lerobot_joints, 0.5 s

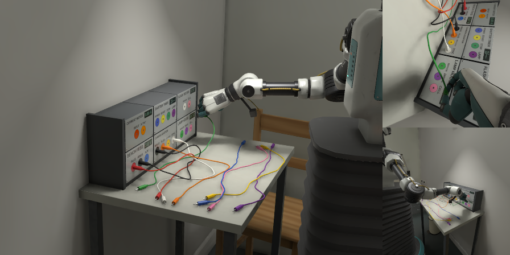R joints -4 55 91 52 -29 -67, 502 -566 107, 56 -57 -60, 66 74 -9, 1, tips 17 35 106, 18 57 108, 6 45 63, -10 43 56, -22 42 51. Torso joints 439. Base. Camera 275 1207 621, 14 -94 -30, -99 -16 2
{"j1.pos": -3.8, "j2.pos": 54.7, "j3.pos": 91.1, "j4.pos": 51.8, "j5.pos": -28.9, "j6.pos": -67.1, "grip.pos": 1, "thumb_x.pos": 17.2, "thumb_y.pos": 34.6, "thumb_z.pos": 106.3, "index_x.pos": 18.4, "index_y.pos": 56.8, "index_z.pos": 108.0, "middle_x.pos": 6.4, "middle_y.pos": 45.0, "middle_z.pos": 62.6, "ring_x.pos": -10.1, "ring_y.pos": 42.6, "ring_z.pos": 56.3, "little_x.pos": -21.8, "little_y.pos": 41.5, "little_z.pos": 51.2, "t1.pos": 439.0, "forward.pos": 0.0, "left.pos": 0.0, "turn_left.pos": 0.0}

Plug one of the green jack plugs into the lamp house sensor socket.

{"j1.pos": 0.7, "j2.pos": 50.2, "j3.pos": 92.2, "j4.pos": 69.3, "j5.pos": -39.8, "j6.pos": -94.7, "grip.pos": 0, "thumb_x.pos": 18.1, "thumb_y.pos": 41.2, "thumb_z.pos": 102.7, "index_x.pos": 19.6, "index_y.pos": 50.8, "index_z.pos": 105.0, "middle_x.pos": 6.4, "middle_y.pos": 44.3, "middle_z.pos": 63.2, "ring_x.pos": -10.2, "ring_y.pos": 43.2, "ring_z.pos": 55.8, "little_x.pos": -21.4, "little_y.pos": 41.5, "little_z.pos": 51.3, "t1.pos": 439.0, "forward.pos": 0.0, "left.pos": 0.0, "turn_left.pos": 0.0}
